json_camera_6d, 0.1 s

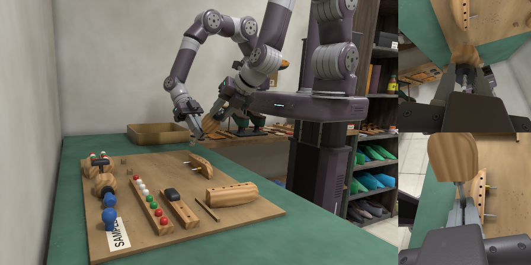R 3 3 875, 43 81 -40, -76 10 -64, 7. L 60 -57 798, -49 57 66, -87 -37 -32, 30. Base. Camera 298, 3 -98 -19
{"right": {"position": [0.003, 0.003, 0.875], "rotation": [0.477, -0.582, -0.658, -0.764, 0.095, -0.638], "gripper": 0.007}, "left": {"position": [0.060, -0.057, 0.798], "rotation": [-0.063, 0.730, -0.681, -0.871, -0.373, -0.319], "gripper": 0.030}, "base": [0.000, 0.000, 0.000]}

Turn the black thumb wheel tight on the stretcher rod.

{"right": {"position": [0.003, 0.003, 0.875], "rotation": [0.483, -0.580, -0.656, -0.759, 0.096, -0.644], "gripper": 0.000}, "left": {"position": [0.060, -0.058, 0.798], "rotation": [-0.316, 0.590, -0.743, -0.814, -0.570, -0.107], "gripper": 0.000}, "base": [0.000, 0.000, 0.000]}
